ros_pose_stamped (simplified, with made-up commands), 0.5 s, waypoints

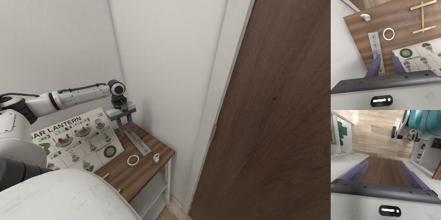R 297 -304 376, 0 0 -100, 0 100 0, 128. L 354 518 158, 0 0 -100, -99 13 0, 39. Base. Head 40 32. Camera 140 58 590, 65 55 -53, 64 -77 0
right_pose: {position: {x: 0.2965, y: -0.3043, z: 0.3758}, orientation: {x: -0.001, y: -1.000, z: -0.001, w: 0.001}}
right_gripper: {position: 0.1280}
left_pose: {position: {x: 0.3538, y: 0.5181, z: 0.1581}, orientation: {x: 0.658, y: -0.753, z: 0.000, w: 0.000}}
left_gripper: {position: 0.0386}
base: {forward: 0.0000, left: 0.0000, turn_left: 0.000}
head: {pan: 0.698, tilt: 0.559}

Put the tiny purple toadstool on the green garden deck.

right_pose: {position: {x: 0.2954, y: -0.3043, z: 0.3762}, orientation: {x: -0.001, y: -1.000, z: -0.001, w: 0.000}}
left_pose: {position: {x: 0.3527, y: 0.5184, z: 0.1585}, orientation: {x: 0.658, y: -0.753, z: 0.001, w: -0.001}}
base: {forward: 0.0139, left: 0.0000, turn_left: 0.000}
head: {pan: 0.697, tilt: 0.559}
